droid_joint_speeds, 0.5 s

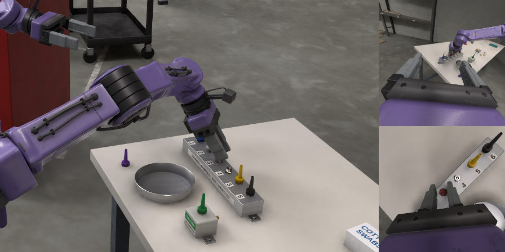R joints 111 -12 48 52 79 84 71, 663 -7 63, 43 -31 -85, -59 -81 0, 28. L joints 113 124 78 129 -19 -47 131, 427 358 241, 74 -67 -11, -67 -74 0, 94. Torso joints 652. Camera -22 -1131 819, 41 78 -47, 90 -43 8

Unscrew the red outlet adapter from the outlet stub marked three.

[0.09, 0.20, 0.09, 0.34, -0.05, -0.29, -0.07, 1.00, 0.00, 0.00, 0.00, -0.01, 0.00, 0.00, 0.00, 0.00, 0.000]
